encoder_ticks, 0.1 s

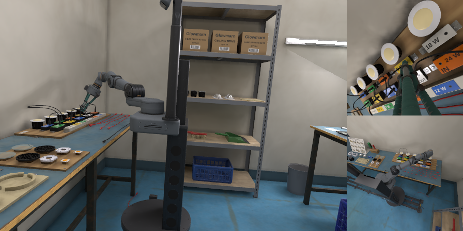R joints 35 13 73 20 0 98 -81, 663 -402 832, 43 25 -87, 6 -97 -25, 10. Torso joints 635. Base. Camera -142 1400 1124, 5 -99 -16, -100 -6 6
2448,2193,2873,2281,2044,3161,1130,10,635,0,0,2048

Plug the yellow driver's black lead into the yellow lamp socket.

2442,2199,2884,2283,2048,3148,1130,0,634,0,0,2048
